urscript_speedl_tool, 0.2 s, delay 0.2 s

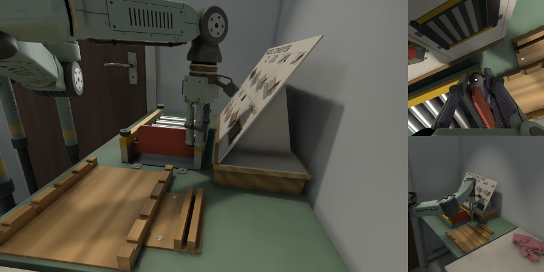R 1 182 468, 0 100 0, -49 0 -87, 32. Base. Camera 268, 3 36 93, 100 -7 0

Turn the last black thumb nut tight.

speedl(in_tool([0.000, 0.000, 0.001, 0.01, 0.00, -2.08]), a=5)
rq_move(186)
set_base([0.000, 0.000, 0.00])
